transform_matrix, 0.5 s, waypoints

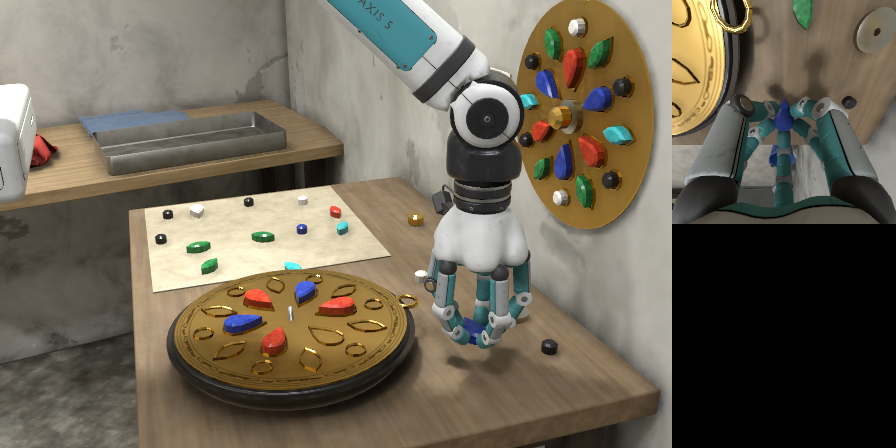R 626 -311 54, 0 0 -100, 54 -84 0, 25, tips 0 -23 146, 21 -5 147, 12 15 146, -12 17 146, -18 -7 147. Base. Camera 258 -916 470, 30 88 -38, 94 -33 -3
matrix: 0.840 0.542 0.002 0.626 0.542 -0.840 -0.002 -0.311 0.001 0.003 -1.000 0.054; gripper: 0.025; thumb: 0.000 -0.023 0.146; index: 0.021 -0.005 0.147; middle: 0.012 0.015 0.146; ring: -0.012 0.017 0.146; little: -0.018 -0.007 0.147
base: 0.000 0.000 0.000

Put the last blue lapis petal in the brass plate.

matrix: 0.585 0.811 -0.003 0.503 0.811 -0.585 0.006 -0.263 0.003 -0.006 -1.000 0.083; gripper: 0.011; thumb: 0.000 -0.016 0.144; index: 0.012 -0.005 0.143; middle: 0.007 0.009 0.142; ring: -0.007 0.009 0.142; little: -0.010 -0.002 0.143
base: 0.000 0.001 0.000
